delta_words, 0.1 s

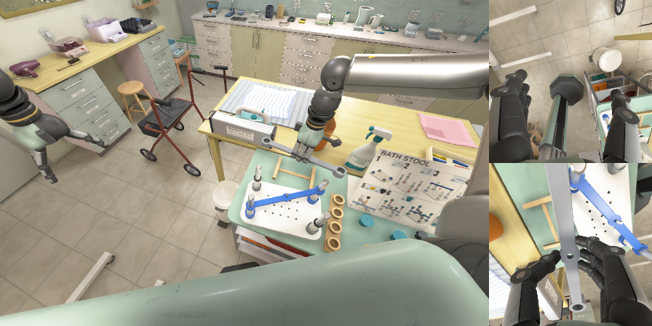R 224 510 420, -1 100 0, -53 -1 -85, 27, tips 0 -23 144, 23 15 147, 0 21 146, -23 17 147. L -497 399 312, 0 100 -1, 64 1 77, 126, tips 0 76 145, 23 -74 147, 0 -74 147, -23 -74 147. Base. Camera 765, 0 80 59, 100 0 0

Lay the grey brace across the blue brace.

R left 16 up 6 near 35 tipnear 1 cw 3 close 15t500530485i500483493m500483494r500482493 L right 0 tipaway 0 B500500500
